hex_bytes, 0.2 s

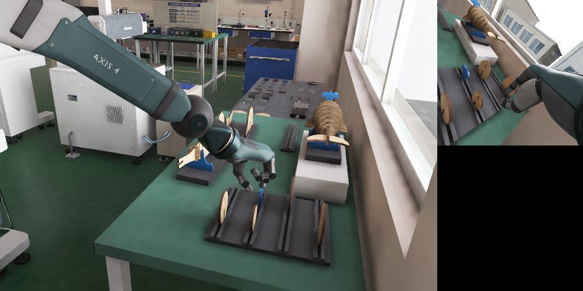R 92 369 645, 14 97 18, 95 -19 26, 7, tips 15 31 124, 16 62 125, 6 44 74. Base. Camera 541, 1 40 92, 100 -3 0

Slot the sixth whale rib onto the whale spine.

85081D81B7E690E955ED3800800800800800800800800800800800800
